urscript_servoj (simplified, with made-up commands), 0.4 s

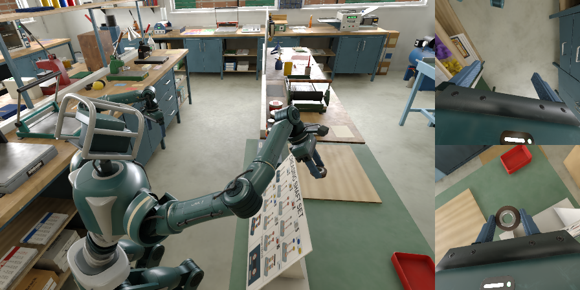R joints 142 53 -123 70 -103 104 75, 492 -541 275, 17 -55 -82, -96 -28 -1, 51. L joints 138 55 -117 103 -62 98 -137, 413 284 161, 0 0 -100, 0 100 0, 110. Torso joints 266. Base. Camera -205 -762 807, 60 59 -54, 68 -73 -4
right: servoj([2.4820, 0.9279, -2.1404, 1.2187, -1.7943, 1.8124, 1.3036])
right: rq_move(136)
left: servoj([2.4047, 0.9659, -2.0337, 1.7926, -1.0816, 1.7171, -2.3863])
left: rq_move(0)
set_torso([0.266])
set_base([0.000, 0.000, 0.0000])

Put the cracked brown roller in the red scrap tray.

right: rq_move(164)
left: servoj([2.4046, 0.9645, -2.0337, 1.7920, -1.0813, 1.7176, -2.3859])
set_base([-0.078, -0.076, 0.0949])
